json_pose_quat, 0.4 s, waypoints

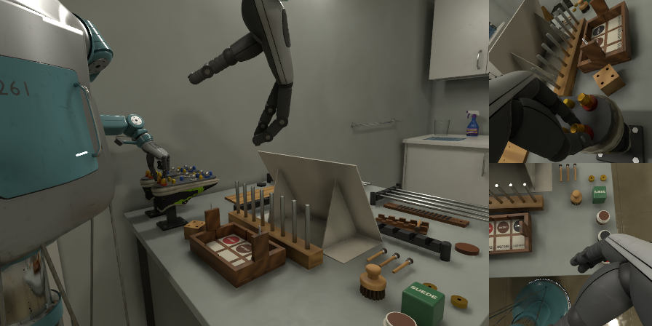R 412 -6 423, -72 23 -66, 69 19 -69, 96, tips 15 -12 123, 21 106 124, 4 106 125. L 30 566 186, 0 0 -100, -99 14 0, 3, tips 19 -34 124, 17 -59 126, 7 -45 63. Base. Camera 482 -394 416, -13 97 -18, 99 13 -4
{"right": {"position": [0.412, -0.006, 0.423], "rotation": [0.377, -0.612, -0.673, 0.173], "gripper": 0.096, "thumb": [0.015, -0.012, 0.123], "index": [0.021, 0.106, 0.124], "middle": [0.004, 0.106, 0.125]}, "left": {"position": [0.030, 0.566, 0.186], "rotation": [0.001, -0.655, 0.756, -0.001], "gripper": 0.003, "thumb": [0.019, -0.034, 0.124], "index": [0.017, -0.059, 0.126], "middle": [0.007, -0.045, 0.063]}, "base": [0.000, 0.000, 0.000]}

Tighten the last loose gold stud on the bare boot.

{"right": {"position": [0.412, -0.006, 0.424]}, "left": {"position": [0.032, 0.565, 0.186], "rotation": [0.000, -0.261, 0.965, 0.001], "gripper": 0.000, "thumb": [0.020, -0.054, 0.117], "index": [0.019, -0.039, 0.117]}}
